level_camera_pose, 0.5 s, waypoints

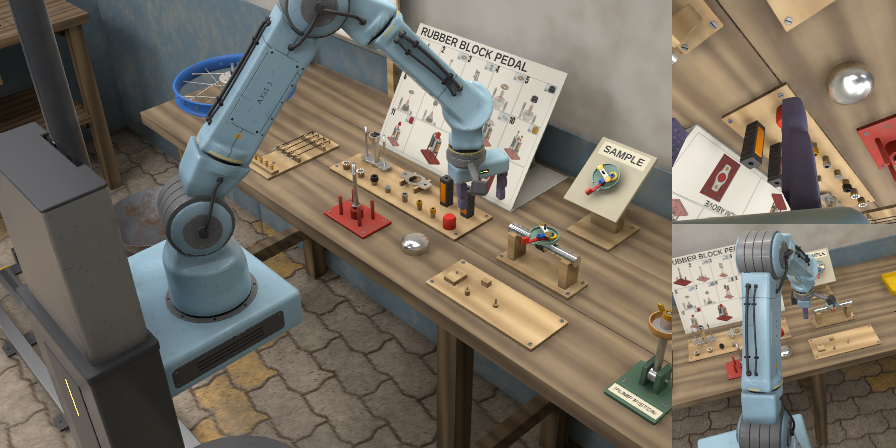R 182 828 1243, 0 100 0, -95 0 -33, 67. Camera 1768, -4 57 82, 100 7 0
R545707561500600500405500467067

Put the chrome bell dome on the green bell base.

R519717570500600500411500454067
